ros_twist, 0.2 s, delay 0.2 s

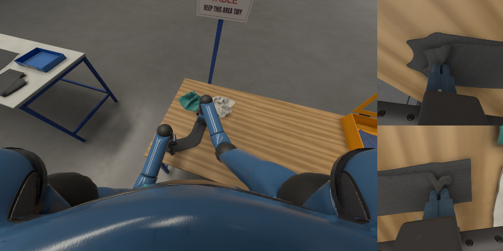R 581 -98 34, -1 1 -100, 95 -32 -1, 4. L 389 119 36, 1 0 -100, 19 -98 0, 2. Base. Head 0 60. Camera 98 0 817, 50 0 -87, 0 -100 0

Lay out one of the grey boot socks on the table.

right_twist: {linear: {x: 0.010, y: 0.004, z: -0.026}, angular: {x: 0.00, y: 0.00, z: 0.00}}
right_gripper: {position: 0.007}
left_twist: {linear: {x: 0.008, y: 0.008, z: -0.027}, angular: {x: 0.00, y: 0.05, z: 0.00}}
left_gripper: {position: 0.000}
cmd_vel: {linear: {x: 0.000, y: 0.000}, angular: {z: 0.00}}
head: {pan: 0.00, tilt: 0.00}
